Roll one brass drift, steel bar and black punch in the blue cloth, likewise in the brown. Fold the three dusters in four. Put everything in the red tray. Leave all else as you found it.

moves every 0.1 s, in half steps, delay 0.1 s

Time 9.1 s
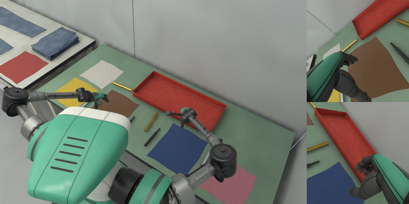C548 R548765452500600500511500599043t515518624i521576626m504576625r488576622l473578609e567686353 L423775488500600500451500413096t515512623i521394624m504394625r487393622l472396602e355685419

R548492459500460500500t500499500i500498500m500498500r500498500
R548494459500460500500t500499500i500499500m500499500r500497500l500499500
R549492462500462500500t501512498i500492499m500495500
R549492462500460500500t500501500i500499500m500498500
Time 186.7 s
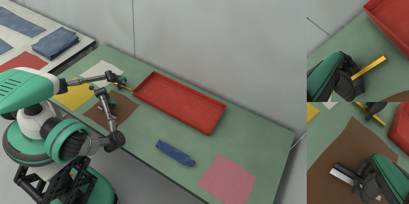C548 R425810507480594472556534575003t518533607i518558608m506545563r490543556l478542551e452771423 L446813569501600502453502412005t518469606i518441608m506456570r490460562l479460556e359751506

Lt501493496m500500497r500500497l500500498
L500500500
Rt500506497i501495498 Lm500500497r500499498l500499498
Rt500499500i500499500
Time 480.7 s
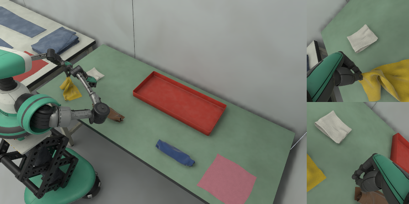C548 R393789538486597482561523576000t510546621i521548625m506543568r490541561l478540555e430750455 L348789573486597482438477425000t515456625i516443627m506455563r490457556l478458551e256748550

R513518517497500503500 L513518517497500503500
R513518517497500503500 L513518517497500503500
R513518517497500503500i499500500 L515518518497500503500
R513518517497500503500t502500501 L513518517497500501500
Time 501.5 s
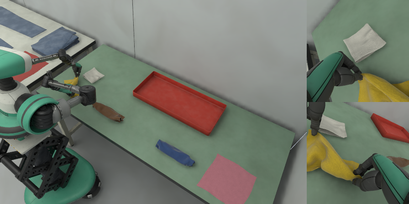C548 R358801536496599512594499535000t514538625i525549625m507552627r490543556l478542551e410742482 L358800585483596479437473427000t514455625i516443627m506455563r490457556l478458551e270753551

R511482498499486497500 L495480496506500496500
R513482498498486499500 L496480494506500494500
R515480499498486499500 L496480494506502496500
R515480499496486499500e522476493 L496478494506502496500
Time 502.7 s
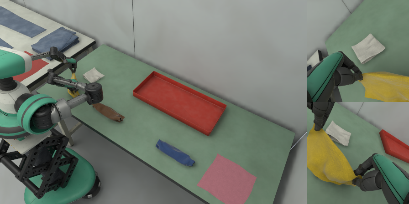C548 R367790535498600505579499561000t514539625i525548625m507552627r490543556l478542551e422731476 L355787582492599491432488427000t514456625i516444627m506455563r490457556l478458551e259749551

R522480499496486499500 L491478489504500495500
R522478499497486497500 L491480489504502495500
R522478499497488497500 L492480487503502497500
R523480499496488499500 L490482486503502497500
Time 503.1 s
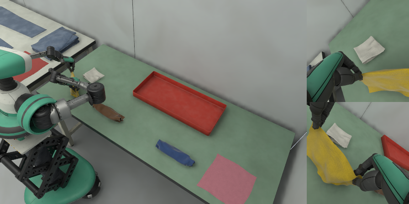C548 R371786535499600502573499568000t514539625i525548625m507552627r490543556l478542551e427727472 L353783579495600495432493427000t514456625i516444627m506455563r490457556l478458551e255747550

R523478501496486499500 L490482486
R525476502499486497500e520476477 L489482484503500499500
R528476505501486498500e522478474 L489482482503500497500
R530478506500488500500e520480473 L489484484
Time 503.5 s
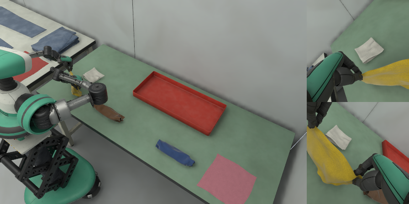C548 R376782535500600500566500575000t514539625i525548625m507552627r490543556l478542551e430724468 L351779577497600497431495428000t514456625i516444627m506455563r490457556l478458551e252745550

R531478508500488500500 L489486484503502499500
R530478510500488500500 L489488484503502499500
R530480512500490500500 L491488484
R524482510500492500500 L492488485501500498500
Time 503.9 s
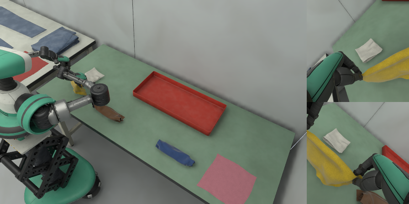C548 R382778536500600500559500580000t514539625i525548625m507552627r490543556l478542551e434720462 L349776573499600499430498428000t514456625i516444627m506455563r490457556l478458551e249743549

R523484508500492500500 L494490487501500498500
R519488506500494500500 L493494489
R515490505500496500500 L494496492503500499500
R508494503
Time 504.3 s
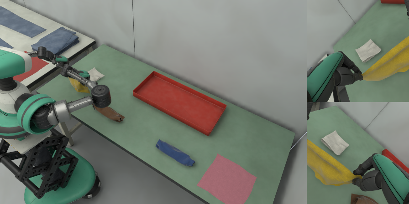C548 R387775538500600500555500584000t514539625i525548625m507552627r490543556l478542551e436719459 L348774571500600499430499428000t514456625i516444627m506455563r490457556l478458551e247742548

R504496501500498500500
hold
hold
hold
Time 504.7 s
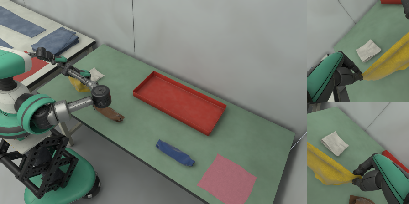C548 R388774539500600500554500584000t514539625i525549625m507552627r490543556l478542551e437719458 L347774570500600500430500428000t515456625i516444627m506455563r490457556l478458551e246741548

hold
hold
hold
hold
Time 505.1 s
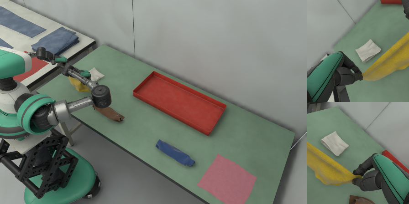C548 R388774539500600500554500584000t514539625i525549625m507552627r490543556l478542551e437719458 L347774570500600500430500428000t515456625i516444627m506455563r490457556l478458551e246741548

hold
hold
hold
R503500503 L501498503
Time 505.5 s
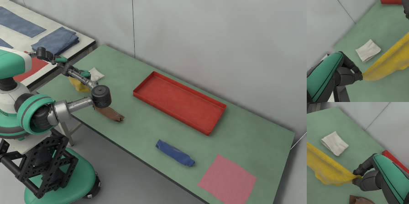C548 R388774539500600500554500584000t514539625i525549625m507552627r490543556l478542551e437719458 L348774570500600500430500428000t515456625i516444627m506455563r490457556l478458551e246741548

R506500506503500499500 L504498508501500498500
R511500512503500497500 L510500514503500497500
R514500515505500497500 L513500517505500497500
R517500518505500497500 L515500518505500497500
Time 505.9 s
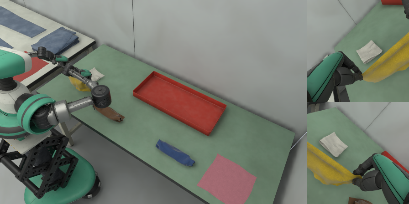C548 R389774541501600501554498584000t514539625i525549625m507552627r490543556l478542551e437719458 L349774572501600501430502428000t515456625i516444627m506455563r490457556l478458551e247742548

R517500518506500496500 L514500520504500495500
R517500518 L514500520506500496500
R514498520506500496500 L514500520506500496500
R516498520506500496500 L514500520506500496500
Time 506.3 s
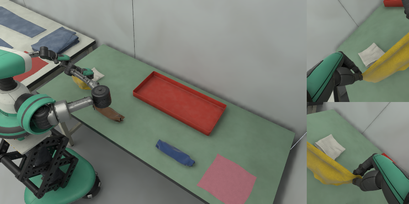C548 R393774545504600504554495584000t514539625i525549625m507552627r490543556l478542551e437719458 L352774576504600505430506429000t515456625i516444627m506455563r490457556l478458551e249743549

R515500518506500496500e499494502 L514500520506500496500
R515500518505500497500 L514500520505500497500
R515498518505500497500 L514500520505500497500
R517500518505500497500 L514498520506500496500
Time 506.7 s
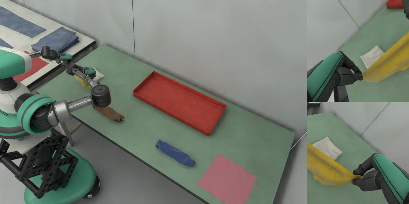C548 R396774549506599508554490584000t514539625i525549625m507552627r490543556l478542551e436719459 L355774580506600508430510429000t515456625i516444627m506455563r490457556l478458551e251745549

R515500518504500495500 L514500520504500495500
R512500515503500497500 L511500516503500497500
R507498511 L506500513503500497500
R506498506503500499500 L503498505
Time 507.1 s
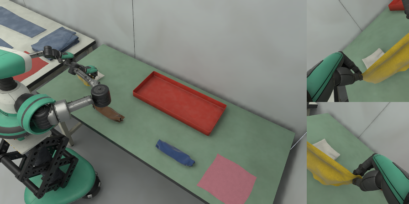C548 R399774552508599510553487583000t514539625i525549625m507552627r490543556l478542551e436719460 L358774584508599510431513429000t515456625i516444627m506455563r490457556l478458551e254746550

hold
R501500498
L500500500
hold
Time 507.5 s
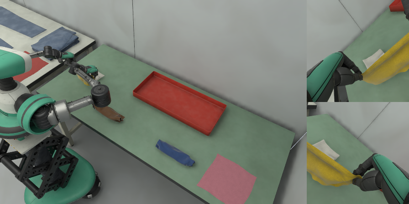C548 R399774553509599511553486583000t514539625i525549625m507552627r490543556l478542551e436720460 L358774584509599511431514429000t515456625i516444627m506455563r490457556l478458551e254746550

R501500498 L498502499
R499502497 L497502497
R496504494503498499500 L496504494503500499500
R494504492 L494504494
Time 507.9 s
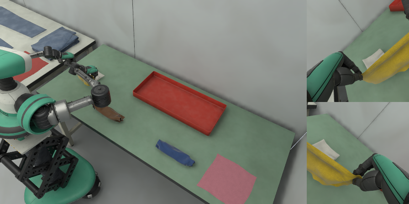C548 R399775553509599511553486583000t514539625i525549625m507552627r490543556l478542551e436720460 L358775584509599511431514429000t515456625i516444627m506455563r490457556l478458551e253746550

R493506489503500499500 L491508490503500499500
R492508487503500497500 L491508490503500497500
R491512484503500497500 L489512488505500497500
R491512484505500497500 L486512487505500497500
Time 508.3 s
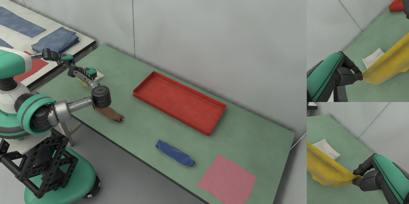C548 R397776550511598513553483583000t514539625i525549625m507552627r490543556l478542551e436721459 L357776582511599513431517430000t515456625i516444627m506455563r490457556l478458551e251746548

R487512483505500497500 L484514484505500497500
R487512481505500497500e501502498 L483512482506500496500
R486510478503500497500 L484512480
R486510478503500497500 L484510480
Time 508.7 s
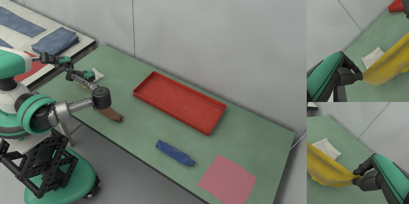C548 R395779547513598517552479583000t514539625i525549625m507551627r490543556l478542551e436722458 L354779579513598517431521431000t515456625i516444627m506455563r490457556l478458551e246746546

R486510480 L483508482503500499500
R484510480503500499500 L483510482503500497500
R484510478 L483510482
R484510478501500498500 L482510479
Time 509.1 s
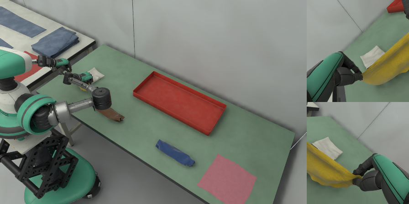C548 R392781543514597519552477582000t514539625i525549625m507551627r490543556l478542551e436723458 L351781575515597518432523431000t515456625i516444627m506455563r490457556l478458551e242744544

R486512480501500498500 L483510482503500499500
R486512480503500499500 L485514482
R486514480503500499500 L485514482503498499500
R486514480e497504503 L485514482503498499500
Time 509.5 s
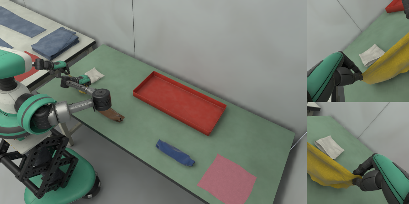C548 R389783539515597520552475582000t514539625i525549625m507551627r490543556l478542551e436725458 L348783571516597519432525431000t515456625i516444627m506455563r490457556l478458551e238742542

R486516480501500498500e496504505 L485516482503500499500
R487516483503500499500e497506503 L484518484
R487518483503500499500 L484518484501500498500
R487518483 L486518485
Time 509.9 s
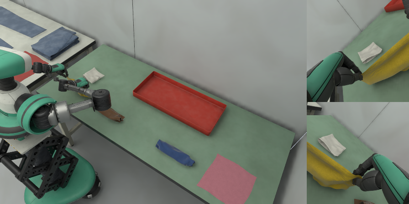C548 R386787536516596521552474581000t514539625i525549625m507551627r490543556l478542551e436727459 L345787568517596521432526431000t515456625i516444627m506455563r490457556l478458551e235740540

R489518484501500498500 L486518485503500499500
R489518484503500497500 L486518485503500499500
R489518484 L486518485503500497500
R487520483 L488520485
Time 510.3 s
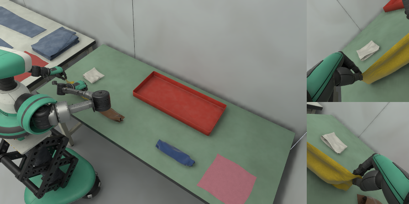C548 R383790533518596523551471581000t514539625i525549625m507551627r490543556l478542551e435729460 L342790564518596522432528432000t515456625i516444627m506455563r490457556l478458551e232739538

R489522484501500498500 L488520485503498499500
R489522484503500497500 L487520487503498499500
R490520486 L487522487503500499500
R490522486503500499500 L487522487503500499500
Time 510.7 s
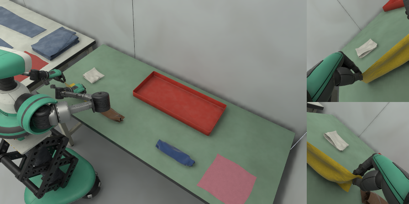C548 R381794530519595524551469580000t514539625i525549625m507551627r490543556l478542551e434732461 L340794562519595524433530432000t515456625i516444627m506455563r490457556l478458551e231738537

R490522486503500499500e493510508 L490522486503500497500
R490522486 L490522486503500497500
R490522486501500496500 L489522488503500499500
R492522487 L489522488503500499500
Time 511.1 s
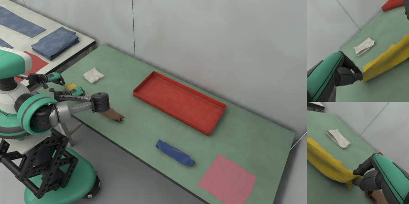C548 R379799527520595526551468580000t514539625i525549625m507551627r490543556l478542551e432735462 L338799559521594525433533433000t515456625i516444627m506455563r490457556l478458551e229738535

R492522487503498499500 L491520489
R493520489 L491520489503500499500
R493518489503500499500 L492518491503500499500
R492516491 L492518493
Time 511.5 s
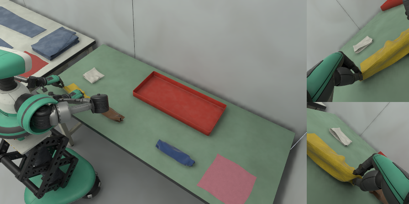C548 R377803525521594527550466580000t514539625i525549625m507551627r490543556l478542551e431738463 L336803556522594527434534434000t515456625i516444627m506455563r490457556l478458551e228739534

R494514492 L494516494503500499500
R496514494501500498500 L494514494
R497510495 L495510496
R497508495 L496508499
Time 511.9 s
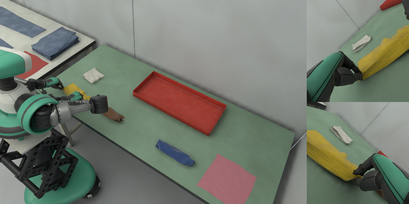C548 R376806523523593528550465579000t514539625i525549625m507551627r490543556l478542551e430741463 L335806555522593528434536434000t515456625i516444627m506455563r490457556l478458551e228740533

hold
hold
hold
R501500498t506540478i492482491m497480487 L498500499t506459478i508540477
Rt504527487i496491496m498489492r500499502l500499501 Lt503474487i505529485m500500502r500501502l500501501
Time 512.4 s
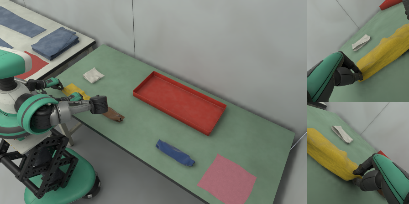C548 R376807523523593528550464579000t514539625i525549625m507551627r490543556l478542551e429742464 L335807555522593528434536434000t515456625i516444627m506455563r490457556l478458551e228740533

R499500496t502503496i499507500m499506497r500499504l501499503 L497500497t501500497i501503497m500501504r500501504l500501503
R497500495t501488499i499517500m500516499r500498508l501498508 L497500497t501515499i499489499m500501509r500502508l500501505
R497500495t501483500m502517500r500499505l501499505 L496500494t500519499i498486499m500501509l501501504
R495500496i499514500e499496504 L497500495t500518500i498487500r500500504l500501502
